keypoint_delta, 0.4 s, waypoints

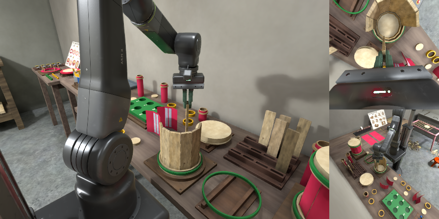R 82 312 671, 1 100 0, -100 1 5, 7. Base. Camera 1401, -1 44 90, 100 2 0

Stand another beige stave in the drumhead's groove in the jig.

R405508480491500495507500504 B500500500
